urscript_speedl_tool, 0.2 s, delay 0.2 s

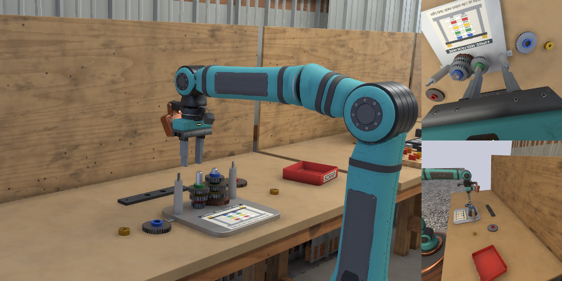R -42 360 1485, 0 100 0, -70 -1 -71, 44. Camera 525, 1 20 98, 100 -3 0

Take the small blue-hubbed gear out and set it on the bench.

speedl(in_tool([-0.019, -0.188, 0.082, 0.00, 0.00, 0.00]), a=5)
rq_move(154)
